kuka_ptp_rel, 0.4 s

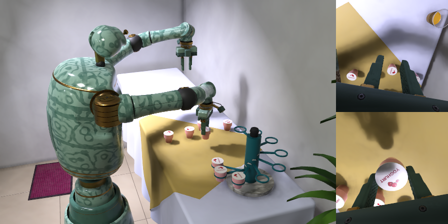R joints 100 -3 -109 54 -105 88 -113, 571 23 98, 0 0 -100, -60 -80 0, 51. L joints 117 45 -97 62 142 -125 146, 596 383 306, 0 -1 -100, 100 -9 0, 30. Torso joints 273. Base. Camera -15 -1417 928, 24 87 -43, 96 -28 -2

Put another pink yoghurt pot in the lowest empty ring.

R: PTP_REL {A1 10.18, A2 13.85, A3 0.35, A4 12.96, A5 2.40, A6 5.44, A7 -4.73}
R: GRIP(48.6)
L: PTP_REL {A1 -0.03, A2 0.02, A3 0.02, A4 -0.06, A5 -0.02, A6 0.01, A7 -0.08}
